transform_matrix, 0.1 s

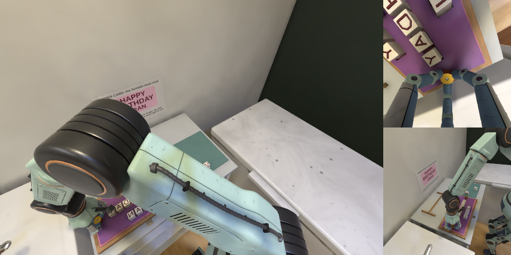R 366 371 866, 0 0 -100, -49 87 0, 20, tips 0 -18 146, 15 10 146, -15 10 146. Base. Camera 37 165 1544, 56 -39 -73, -57 -82 0
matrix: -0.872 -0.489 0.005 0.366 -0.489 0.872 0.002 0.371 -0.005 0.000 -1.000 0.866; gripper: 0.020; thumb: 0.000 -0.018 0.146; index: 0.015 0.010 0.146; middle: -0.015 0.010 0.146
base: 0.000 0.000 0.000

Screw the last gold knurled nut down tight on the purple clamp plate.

matrix: -1.000 0.012 0.005 0.365 0.012 1.000 0.000 0.371 -0.005 0.000 -1.000 0.866; gripper: 0.005; thumb: 0.000 0.000 0.138; index: -0.003 -0.002 0.135; middle: 0.004 -0.004 0.134
